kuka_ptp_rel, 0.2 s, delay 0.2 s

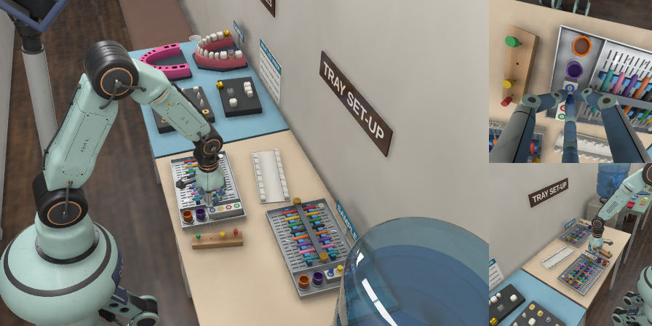R joints -17 18 125 -2 30 -60, 356 116 69, -1 2 -100, 20 98 1, 8, tips 0 -13 146, 10 6 146, -10 5 146. Torso joints 272. Base. Camera 319 -925 1168, 10 73 -67, 99 -15 -2

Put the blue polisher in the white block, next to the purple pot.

PTP_REL {A1 0.27, A2 0.41, A3 0.49, A4 0.80, A5 -1.49, A6 -0.96}
GRIP(0.0)
